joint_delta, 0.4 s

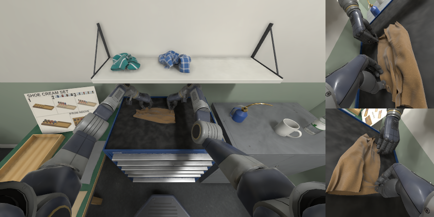R joints -7 66 18 24 21 -78 -72, 670 -59 981, -3 5 -100, 37 93 3, 0, tips 14 39 125, 20 52 126, 3 47 125, -12 47 122, -27 49 109. L joints 10 71 -49 20 83 -72 -85, 681 120 976, 11 -1 -99, -18 98 -2, 18, tips 15 -29 125, 21 -64 125, 4 -62 125, -12 -63 122, -28 -64 109. Torso joints 687. Base. Head 0 46. Camera 116 1 1550, 70 0 -72, 0 -100 0

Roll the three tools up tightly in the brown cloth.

R500501500498500501500500t502521492i499486494m501496498r500500500l500501500 L492501502493500504501487t501492499i500507500m500506500r500508500l500509500 B500500500
